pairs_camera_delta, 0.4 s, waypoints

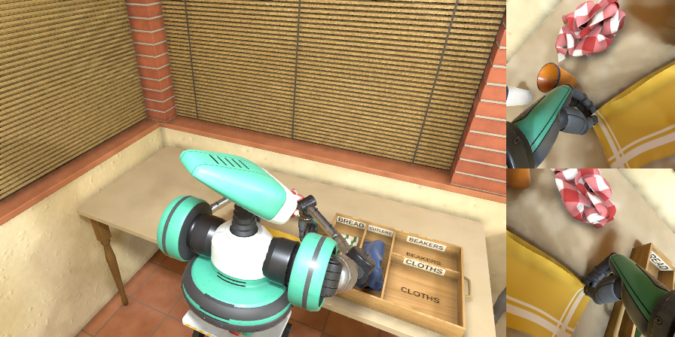R 216 306 1543, -14 96 25, 42 -17 89, 0, tips 14 38 124, 21 51 126, 4 51 125, -13 47 121, -28 49 109. L 8 256 1628, -13 96 24, -41 17 -90, 0, tips 16 -41 124, 21 -59 125, 4 -52 125, -13 -52 122, -27 -54 109. Base. Camera 1915, -1 -84 -54

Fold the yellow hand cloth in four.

R: position x=+2 y=+0 z=+1 rotation rx=+1.5 ry=-0.1 rz=-0.7 grip=+11 thumb thumb_x=+1 thumb_y=-7 thumb_z=+0 index index_x=+0 index_y=+14 index_z=+0 middle middle_x=+0 middle_y=+11 middle_z=+0 ring ring_x=+0 ring_y=+15 ring_z=+0 little little_x=+0 little_y=+12 little_z=+0 | L: position x=+1 y=+0 z=+1 rotation rx=+1.6 ry=+0.3 rz=-0.6 grip=+15 thumb thumb_x=-1 thumb_y=+11 thumb_z=+1 index index_x=+0 index_y=-4 index_z=+0 middle middle_x=+0 middle_y=-11 middle_z=-1 ring ring_x=+0 ring_y=-10 ring_z=+0 little little_x=-1 little_y=-11 little_z=+0 | base forward=+0 left=+0 turn_left=+0.0
